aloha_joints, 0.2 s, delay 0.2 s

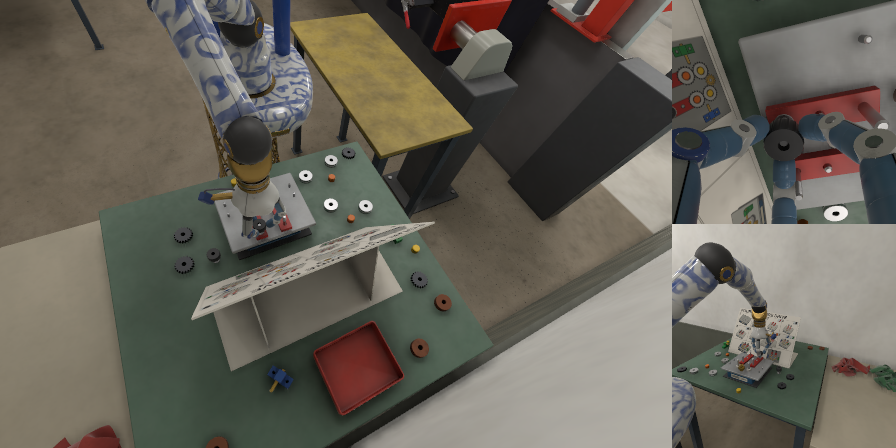R joints 45 43 44 95 -36 56 -126, 540 -124 98, 1 -2 -100, -75 66 -2, 27, tips 0 -21 147, 19 10 147, -19 11 147. Torso joints 575. Base. Camera 914 -191 725, -42 31 -85, 42 90 12
[0.781, 0.747, 0.770, 1.667, -0.630, 0.978, -2.197, 0.19, 0.000, -0.021, 0.147, 0.019, 0.010, 0.147, -0.019, 0.011, 0.147, 0.575, 0.000, 0.000, 0.000]

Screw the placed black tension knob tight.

[0.766, 0.738, 0.746, 1.668, -0.610, 0.973, -2.008, 0.07, 0.000, -0.012, 0.143, 0.006, 0.003, 0.141, -0.008, 0.004, 0.141, 0.575, 0.000, 0.000, 0.000]
